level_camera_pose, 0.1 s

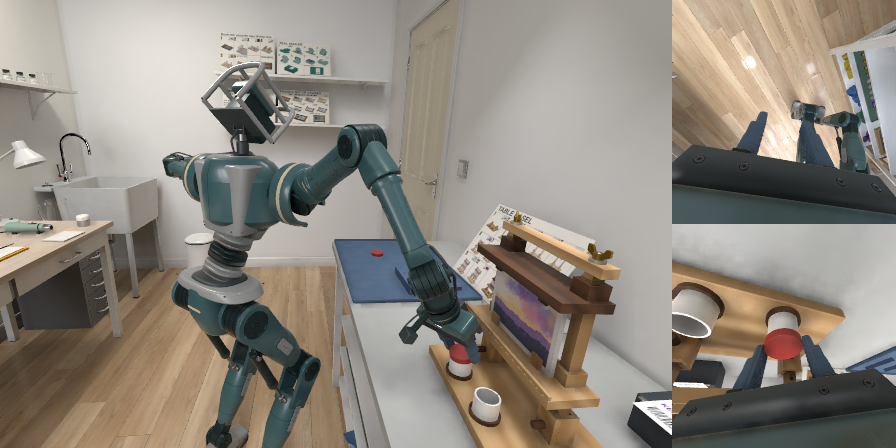R 275 434 596, 48 85 22, -55 9 83, 50. L -384 348 1492, 0 100 -1, 81 0 -58, 46. Base. Camera 514, 1 28 96, 100 -3 0
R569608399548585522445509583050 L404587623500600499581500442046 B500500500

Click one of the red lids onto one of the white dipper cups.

R569609399546586522445509583040
